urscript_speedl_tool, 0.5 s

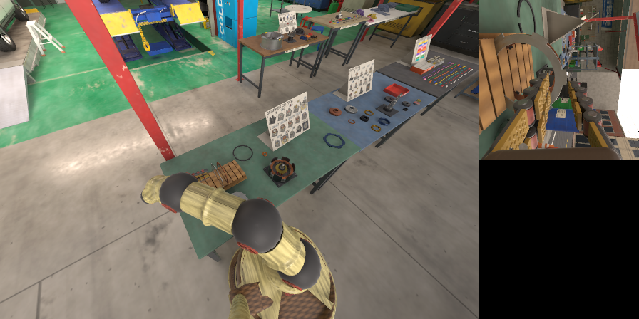R -191 766 460, 83 17 54, 14 -99 9, 26. Base. Camera 934, 0 81 59, 100 -1 0

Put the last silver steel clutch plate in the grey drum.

speedl(in_tool([-0.001, -0.005, 0.030, -0.15, -0.01, 0.00]), a=5)
rq_move(181)
set_base([0.000, 0.000, 0.000])
